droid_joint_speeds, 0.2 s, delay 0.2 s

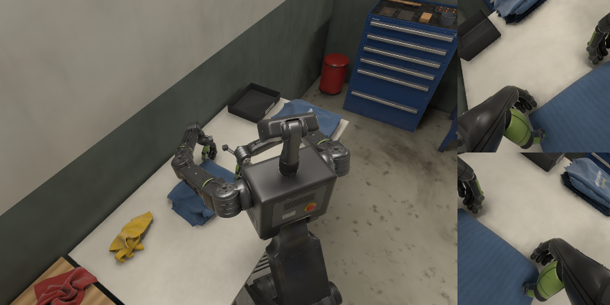R joints 73 10 -99 101 57 -92 152, 392 43 38, -10 38 -92, 56 -74 -37, 48, tips 15 15 124, 21 78 125, 4 79 125, -13 79 122, -27 81 110. L joints 72 20 -81 47 91 -73 -36, 572 147 39, -29 26 -92, -40 84 37, 48, tips 15 -15 124, 21 -78 125, 4 -79 125, -13 -79 121, -28 -81 109. Torso joints 438. Base. Camera -557 394 1294, 65 -21 -73, -36 -93 -6

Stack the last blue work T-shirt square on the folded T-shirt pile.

[0.00, 0.01, 0.00, 0.01, -0.01, 0.00, 0.00, 0.49, 0.000, 0.000, 0.000, 0.000, 0.000, 0.000, 0.000, 0.000, 0.000, 0.000, 0.000, 0.000, 0.000, 0.000, 0.000, 0.00, 0.00, 0.00, 0.00, 0.00, 0.00, 0.00, 0.50, 0.000, 0.000, 0.000, 0.000, 0.000, 0.000, 0.000, 0.000, 0.000, 0.000, 0.000, 0.000, 0.000, 0.000, 0.000, 0.000, 0.000, 0.000, 0.00]
